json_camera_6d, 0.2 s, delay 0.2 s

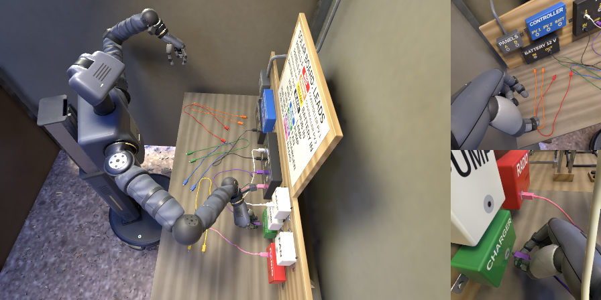R 137 329 1075, 60 50 62, -10 82 -56, 1, tips 19 35 125, 16 56 126, 6 46 62, -10 43 56, -22 42 50. L -233 -431 1190, -2 75 66, -100 3 -7, 24, tips 16 -20 125, 15 -74 126, 6 -43 74, -10 -40 66, -22 -39 59. Base. Camera 1116, 5 -56 -83
{"right": {"position": [0.137, 0.329, 1.075], "rotation": [0.792, -0.270, -0.548, -0.104, 0.824, -0.556], "gripper": 0.001, "thumb": [0.019, 0.035, 0.125], "index": [0.016, 0.056, 0.126], "middle": [0.006, 0.046, 0.062], "ring": [-0.010, 0.043, 0.056], "little": [-0.022, 0.042, 0.050]}, "left": {"position": [-0.233, -0.431, 1.190], "rotation": [0.073, 0.657, -0.751, -0.997, 0.030, -0.071], "gripper": 0.024, "thumb": [0.016, -0.020, 0.125], "index": [0.015, -0.074, 0.126], "middle": [0.006, -0.043, 0.074], "ring": [-0.010, -0.040, 0.066], "little": [-0.022, -0.039, 0.059]}, "base": [0.000, 0.000, 0.000]}

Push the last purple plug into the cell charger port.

{"right": {"position": [0.126, 0.330, 1.079], "rotation": [0.787, -0.277, -0.551, -0.102, 0.822, -0.560], "gripper": 0.000, "thumb": [0.019, 0.052, 0.119], "index": [0.019, 0.039, 0.119], "middle": [0.006, 0.046, 0.062], "ring": [-0.010, 0.044, 0.055], "little": [-0.021, 0.042, 0.051]}, "left": {"position": [-0.233, -0.431, 1.190], "rotation": [0.073, 0.657, -0.751, -0.997, 0.031, -0.070], "gripper": 0.024, "thumb": [0.016, -0.020, 0.125], "index": [0.015, -0.074, 0.126], "middle": [0.006, -0.043, 0.074], "ring": [-0.010, -0.040, 0.066], "little": [-0.021, -0.039, 0.060]}, "base": [0.000, 0.000, 0.000]}
